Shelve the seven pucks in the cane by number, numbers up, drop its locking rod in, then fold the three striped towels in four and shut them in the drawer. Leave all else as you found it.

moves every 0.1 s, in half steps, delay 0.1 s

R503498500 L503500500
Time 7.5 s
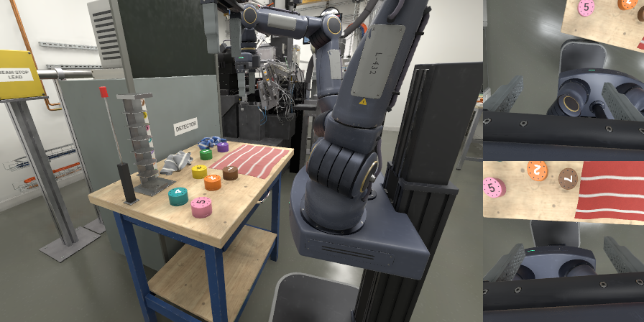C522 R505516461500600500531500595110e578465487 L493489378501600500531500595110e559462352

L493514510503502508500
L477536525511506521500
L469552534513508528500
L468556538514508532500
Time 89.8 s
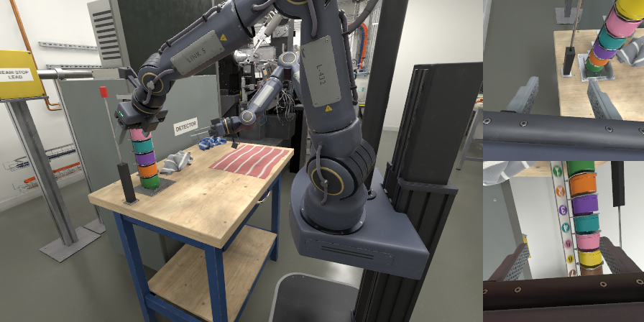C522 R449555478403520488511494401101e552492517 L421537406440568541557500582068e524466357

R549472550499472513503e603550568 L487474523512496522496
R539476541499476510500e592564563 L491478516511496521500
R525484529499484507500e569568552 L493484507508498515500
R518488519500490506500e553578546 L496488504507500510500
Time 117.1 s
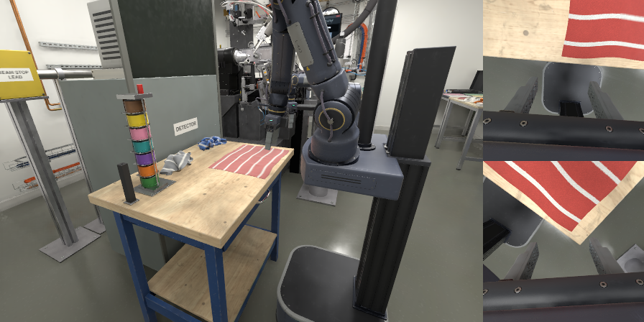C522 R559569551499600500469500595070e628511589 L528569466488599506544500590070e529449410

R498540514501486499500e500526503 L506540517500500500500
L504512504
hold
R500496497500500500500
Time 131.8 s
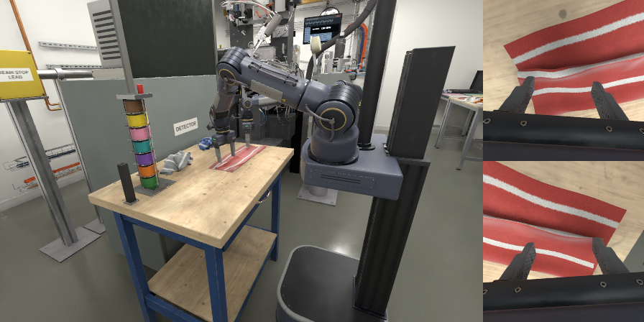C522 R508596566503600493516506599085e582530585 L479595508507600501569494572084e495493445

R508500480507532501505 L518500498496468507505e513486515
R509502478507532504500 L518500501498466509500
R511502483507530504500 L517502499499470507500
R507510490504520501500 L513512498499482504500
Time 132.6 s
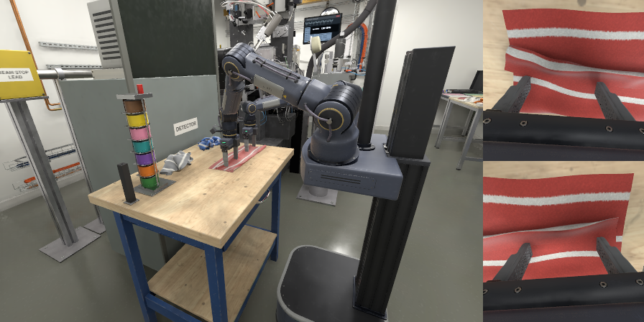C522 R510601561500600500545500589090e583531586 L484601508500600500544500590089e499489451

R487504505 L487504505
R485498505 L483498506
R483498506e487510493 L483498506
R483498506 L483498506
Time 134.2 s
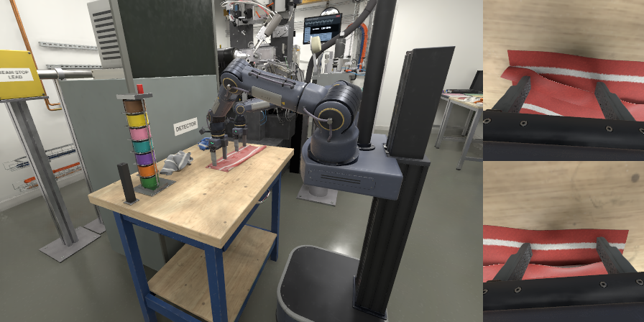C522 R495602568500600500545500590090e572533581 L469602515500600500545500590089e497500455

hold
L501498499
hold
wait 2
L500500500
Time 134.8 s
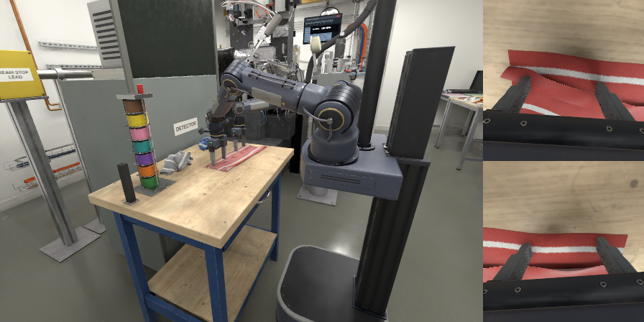C522 R494602569500600500545500590090e571534580 L468602516500600500544500590089e497501455

R500498500
L500498500
hold
hold
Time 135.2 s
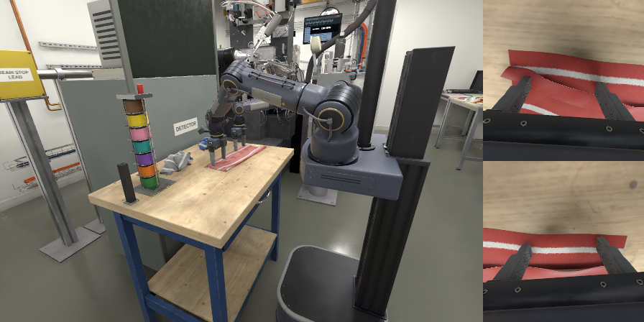C522 R494602569500600500545500590090e571534580 L468602516500600500544500590089e497501456

hold
R501482499 L501482496
R503466500500500500487 L498468496500500500487
R506466511 L488468492
R512480525500500500472 L477480487500500500473
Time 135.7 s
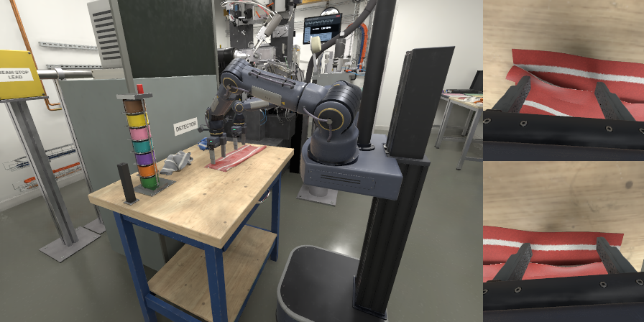C522 R494598569500600500544500590090e572531581 L468598516500600500545500590089e497499454

R516494533 L470492483
R517500535500500500460 L467500480500500500460
R517504535500500500473e513508507 L467504480500500500471
R516504533500500500473e512512505 L467504480500500500470
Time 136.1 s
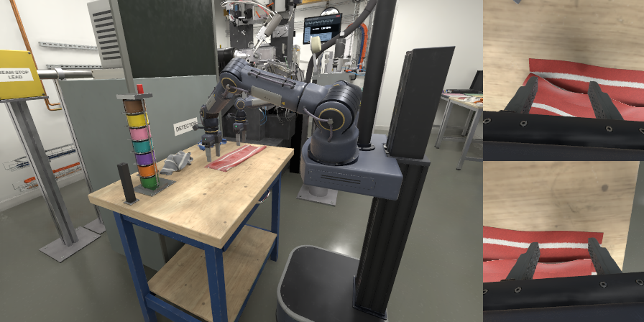C522 R497597576500600500544500590060e575530582 L461597513500600500544500590062e496500453

R516504536 L467504480
R516502533 L470504483
R511500518 L481502488
R506500505
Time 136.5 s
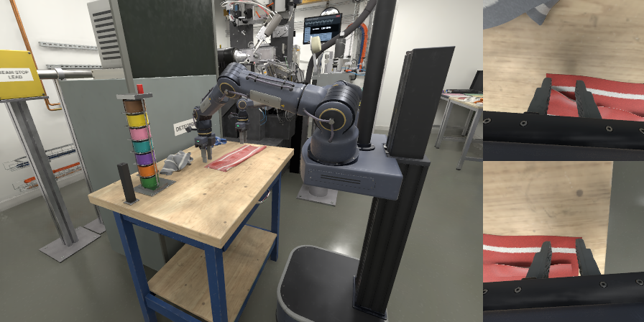C522 R500598584500600499544501590033e578531584 L454598509501600500545500590032e494504451

hold
hold
R499508499501500501500 L503508497
R496516499 L501518496
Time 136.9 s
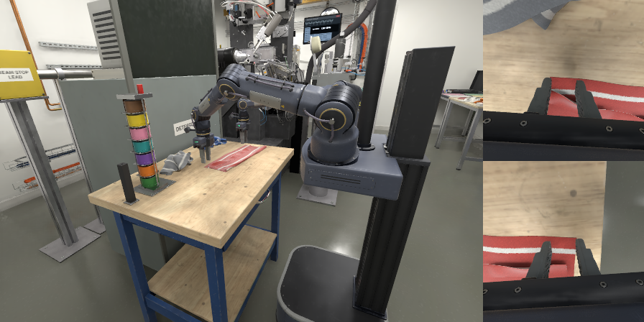C522 R501598585500600500544500590033e579531584 L453598509500600500544500590032e494504451

R496518499 L501520496
R496516499 L501516496
R500512500 L503512497
R501508499500500500495 L501510499501500501495
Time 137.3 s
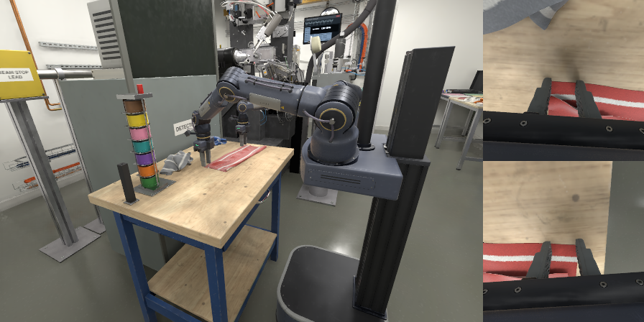C522 R500603585500600500544500590033e578532583 L453603508501600500544500590032e493507451

R500504497 L501504501
R500502494500500500490 L504500501500500500490
R498502493 L504500504
R498502493500500500490 L504500504500500500490
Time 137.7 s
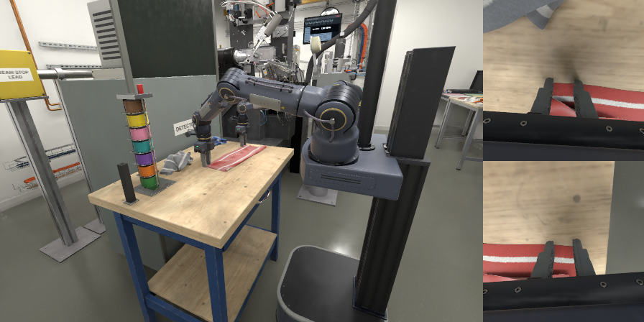C522 R499603584500600500544500590023e577533583 L454603509500600500544500590022e494507452

R500502492 L503500503e497512500
R500502492500500500496 L503500503500500500493
R500502492 L503500503
R498502493500500500496 L504500504500500500497
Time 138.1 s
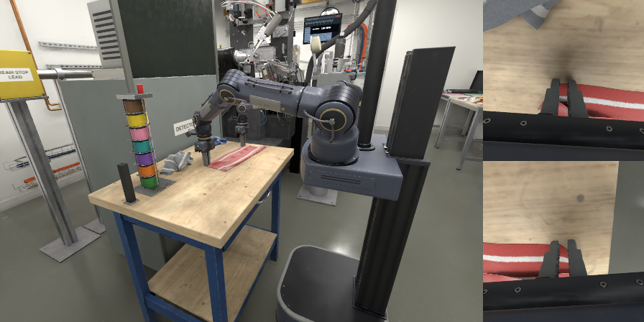C522 R499603583500600500545500590011e577533583 L454603510500600500544500590010e493508452

R498502493 L504500504
R500502492500500500495 L504500504501500501495
R498502490 L506500503
L504500501500500500500
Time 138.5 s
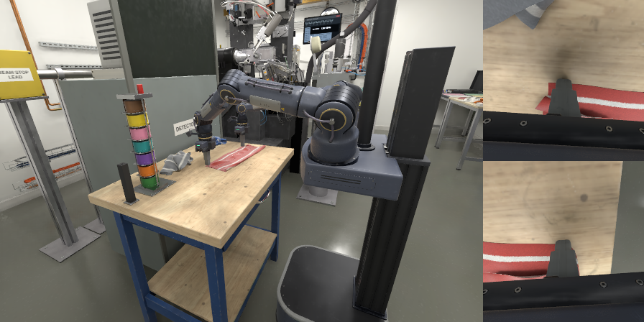C522 R498603582500600500544500590000e576533583 L455603511500600500544500590000e494508453

R500502494
hold
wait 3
R501492496e499504499 L503488500500500500514
R501482496500500500526e503498500 L504476498500500500529
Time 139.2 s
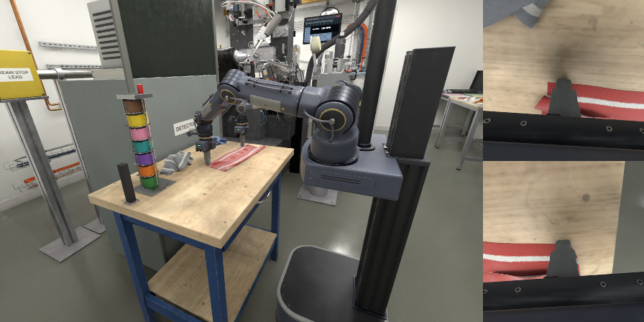C522 R498603582500600500544500590000e576533583 L455603511500600500544500590000e494508453

R506478497e501494501 L509474502
R508478494501500501540 L513480507500500500540
R508480494501500501540 L515484511500500500540
R510484495500500500540 L513486509500500500540
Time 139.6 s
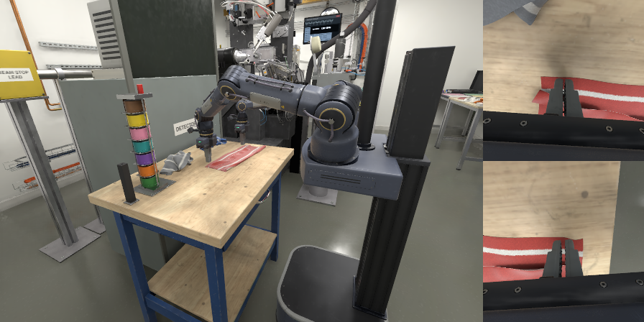C522 R499599581499600500544500590019e578531584 L457599513500600500544500590016e495505454

R507490495500500500529 L509490505500500500532
hold
hold
hold
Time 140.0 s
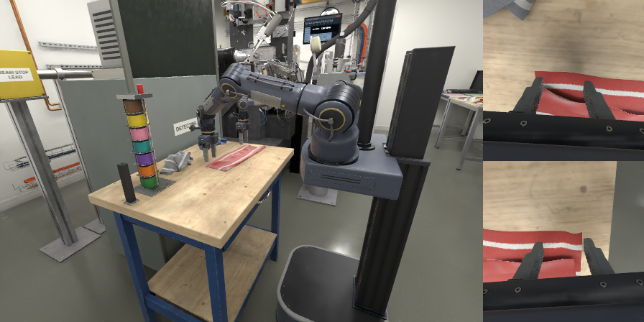C522 R500598581499600500544500590055e578530584 L458597514500600499544500590055e495504454

R498510496 L500510492
R495520493 L498520487
R494522492 L497522486
R495518493 L497520489
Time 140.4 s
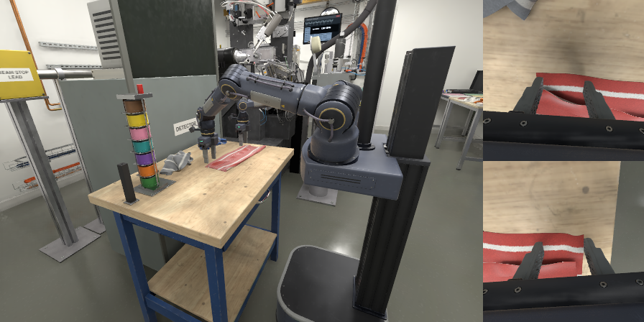C522 R499600581500600500544500590055e578531584 L458600513500600500544500590055e495505454

R498514496 L498516493
R500512497499500499493 L501514496501500501493
R500504494 L503506500
R498504493500500500490 L506502503500500500490
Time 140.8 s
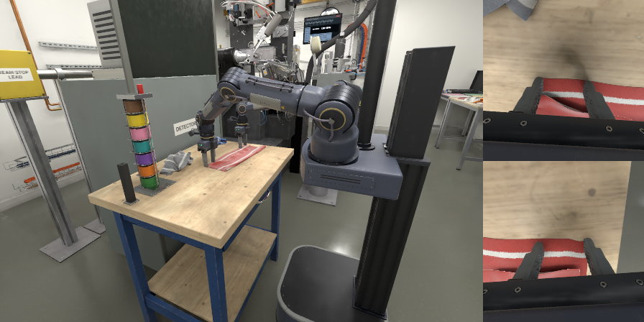C522 R499603580500600500544500590055e576533583 L457604512500600500544500590055e494507453

R498504490 L506502505501500499490
R498504490500500500490 L504502504501500499490
R497504489 L504502504
R498504493500500500492e493510496 L506502505500500500490
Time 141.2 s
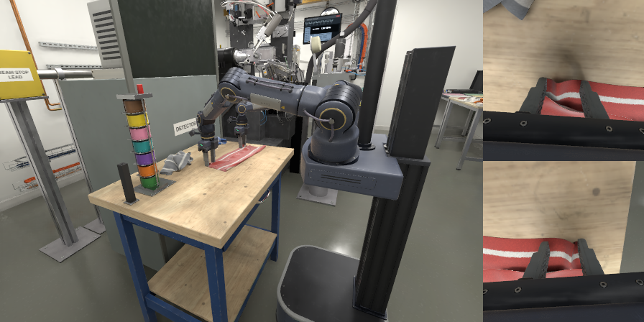C522 R498603579500600500544500590035e575533582 L457603513500600501544500590045e494507454

R498504490e496514496 L507502507500500500490
R500504492500500500493e497506497 L506502505500500500490
R498504490e493504496 L506502505500500500490
R500504492500500500492 L507502507500500500490
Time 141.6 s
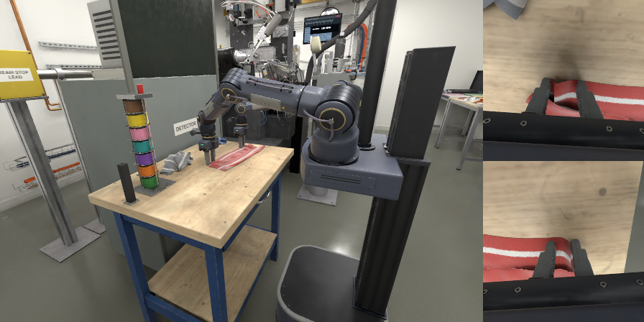C522 R497603577500600500544500590021e575534582 L458603514500600500544500590035e495508455

R498504490 L507502507500500500490
R500504492500500500495 L506502505500500500490
R498504490 L506502505501500499490
R500504492500500500495 L506502505501500499490
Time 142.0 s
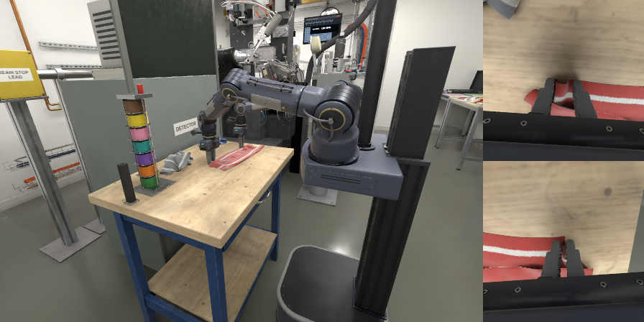C522 R496603576500600500544500590007e574534582 L459603516499600500544500590025e496508456

R498504490 L506502503500500500492
R498504490 L507502504500500500492
R500504492 L506502503500500500492
hold
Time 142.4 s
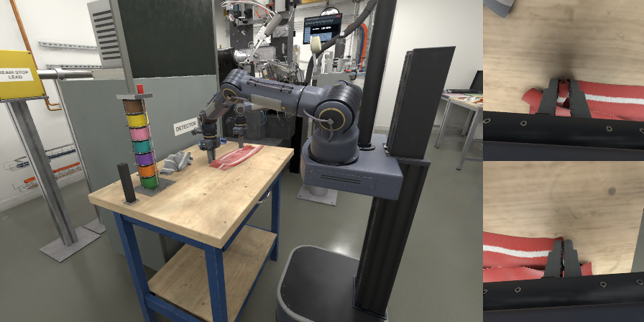C522 R496603575500600500544500590003e573534581 L460603517500600500544500590015e496508457

hold
hold
L503502500500500500493
L501502499500500500495
